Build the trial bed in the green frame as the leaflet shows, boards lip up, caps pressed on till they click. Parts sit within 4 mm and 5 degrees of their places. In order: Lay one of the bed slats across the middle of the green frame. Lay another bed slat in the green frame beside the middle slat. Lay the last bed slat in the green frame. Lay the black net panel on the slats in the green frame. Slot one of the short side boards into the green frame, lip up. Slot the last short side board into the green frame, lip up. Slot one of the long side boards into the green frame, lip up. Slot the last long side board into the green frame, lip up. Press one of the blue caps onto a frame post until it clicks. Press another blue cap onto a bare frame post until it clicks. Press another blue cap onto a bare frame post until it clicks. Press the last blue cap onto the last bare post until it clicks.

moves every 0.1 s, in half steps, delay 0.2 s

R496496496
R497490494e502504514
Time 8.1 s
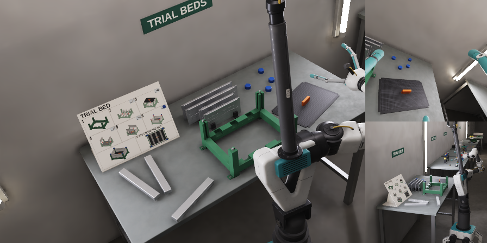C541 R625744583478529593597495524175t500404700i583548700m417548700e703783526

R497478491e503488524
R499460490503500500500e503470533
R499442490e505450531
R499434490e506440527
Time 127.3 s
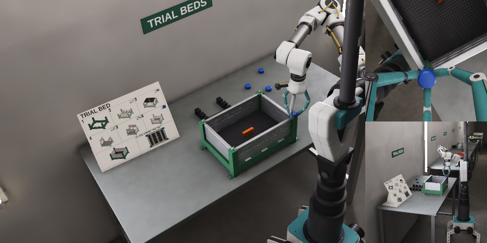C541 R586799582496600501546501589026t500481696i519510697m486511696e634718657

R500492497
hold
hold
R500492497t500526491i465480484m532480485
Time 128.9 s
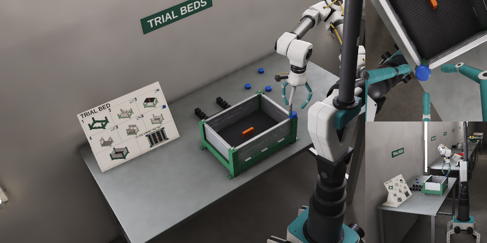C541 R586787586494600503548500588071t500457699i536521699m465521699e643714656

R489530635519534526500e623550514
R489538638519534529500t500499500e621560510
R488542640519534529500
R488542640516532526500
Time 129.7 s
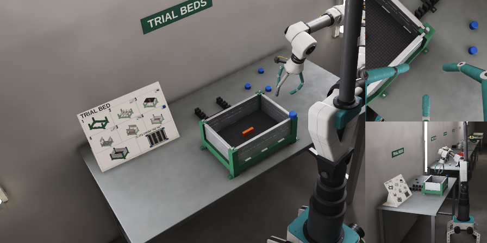C541 R581795628474594524574504567074t500456699i537521699m463521699e675731659

R479540651478534491500
R479540651474534483500
R479540651472534479500
R479540651472534479500
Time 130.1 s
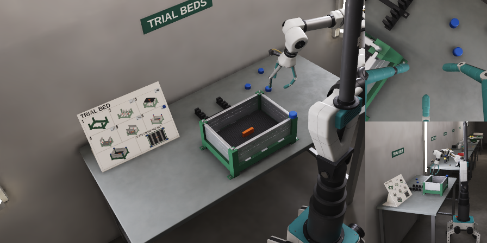C541 R579802651479596519584508553074t500456699i537521699m463521699e679737659

R479546648474532478500
R481566632477530481500
R483584611481526482500e429528517
R489598576489518488500
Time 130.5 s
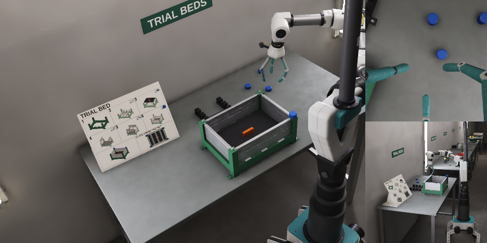C541 R577809674493600506593504536074t500456699i537521699m463521699e669740662

R494594544496510493500
R498570518500504497500
hold
hold
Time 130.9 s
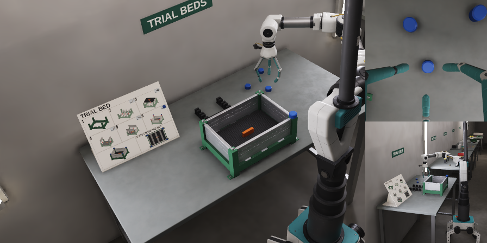C541 R575824685500600499596500527074t500456699i537521699m463521699e662745664

R499502499
hold
hold
hold
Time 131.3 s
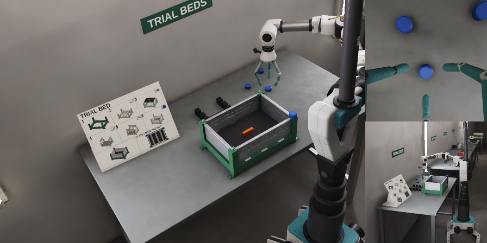C541 R575827686500600500596500527074t500456699i537521699m463521699e661746664

R500496497
hold
R500494497
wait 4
R502520496t500505500i495497500m505497500
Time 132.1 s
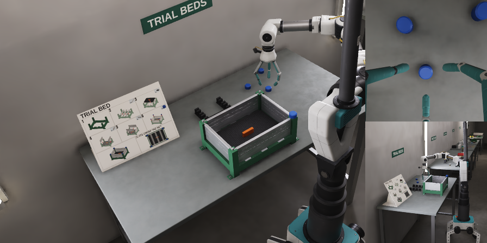C541 R575827686500600500596500527074t500456699i537521699m463521699e662746664

R503540492500502500500t500511500i490494500m510495500
R503560492t500512500i490494500m510494500
R502560493t500512500i490494500m510494500
R502544496t500507500i495497500m505497500
R500524497t500510498i487492497m513493497
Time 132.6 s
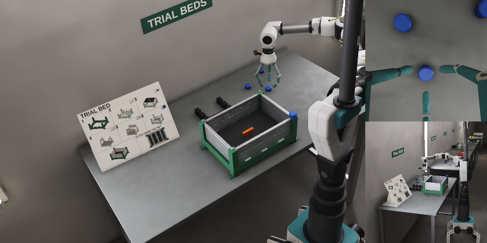C541 R576833686500600500597500526051t500468699i528516699m472516700e662749664

R500510497t500501500i499499500m502499500
Rt500502500i497499500m503499500
Rt500516496i482490494m518490494
Rt500530489i464479484m536479484
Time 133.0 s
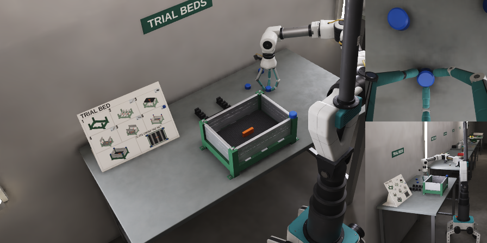C541 R576837685500600500597500526034t500476699i520511699m480511699e661750665

Rt500535485i457475477m542475477
Rt500536484i455473474m544474475
R500492497t500535485
R499466496i455471473m545473474
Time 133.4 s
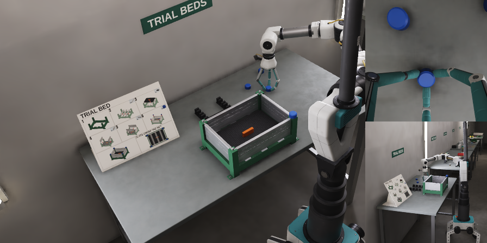C541 R576838685500600500597500526027t500481697i517511698m483511698e661750665

R499434493t500534486
R494398481
R489376464e499450496
R479366443
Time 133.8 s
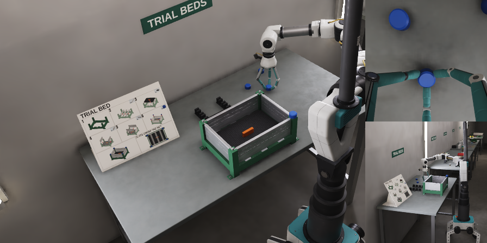C541 R576831685500600500597500526027t500481697i517511698m484511698e662748664

R473368424
R468378407
R464390394
R460402381
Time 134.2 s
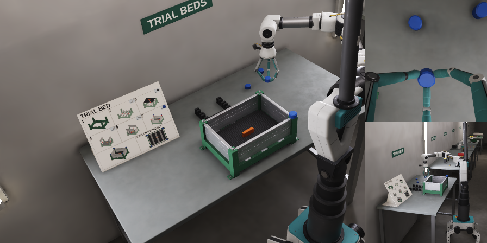C541 R573813677500600500597500526027t500481697i517511698m484511698e660739663

R458412373e455454493
R454420368e451452491
R454428365e442450488
R453440361499500499500
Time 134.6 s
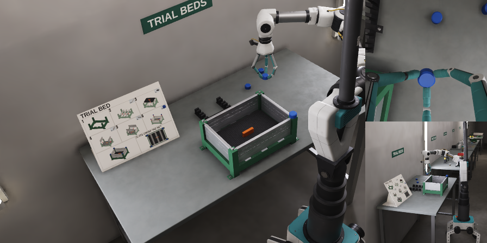C541 R566798660500600500597500526027t500481697i517511698m484511698e654732662

R453456364
R462488385
R472514417
R486522450
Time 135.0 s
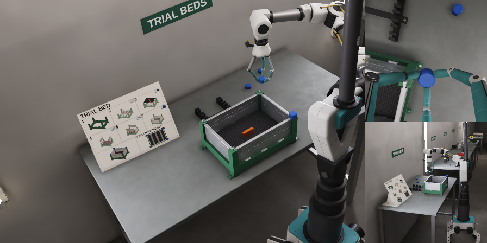C541 R559790640500600500597500526027t500481697i517511698m484511698e643725660

R494516476
hold
hold
hold
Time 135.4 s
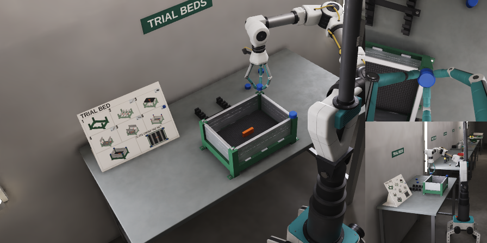C541 R556792632500600500597500526027t500481697i517511698m484511698e640726660

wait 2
R499504496
R500508494501500501500
R500512494t500533487m545474474
R500514494
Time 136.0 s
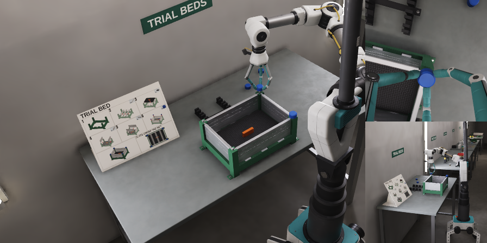C541 R556793632500600500597500526027t500481697i517511698m484511698e640726660

R499518496
R499522496
R500528497i454471472
R500530497
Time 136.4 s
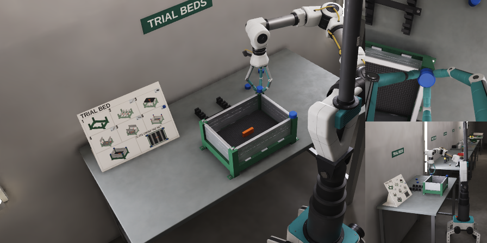C541 R556796632500600500597500526027t500481697i517511698m484511698e640728661

R500532497
R500538497i454472473
R499538499t500535485i454473475m543473476
hold
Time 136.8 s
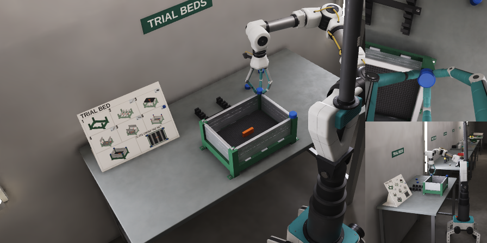C541 R556798632499600500597501526026t500481697i518511698m484511697e640729661

R497520497
R499508499500498497500
R500500497
R500496497
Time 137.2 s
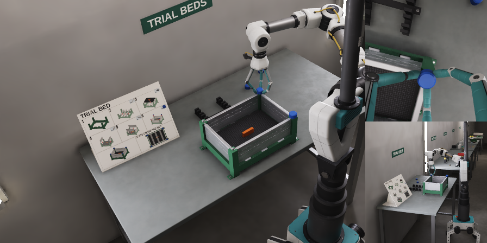C541 R556799632499600500597501526026t500481696i517511697m484511697e639729661

R500496497
hold
hold
hold
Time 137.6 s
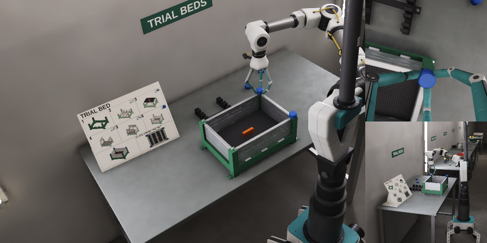C541 R556798632500600500596500526026t500482696i517512698m484511697e639729661

R500496497
hold
R500494497
Ri453472473e507492499
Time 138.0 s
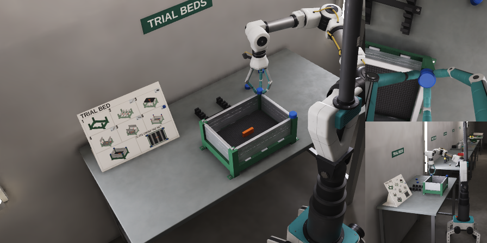C541 R556798632500600500596500527027t500482696i518511698m484511697e639729661

hold
hold
hold
hold
Rt500526490i463479482m533479484
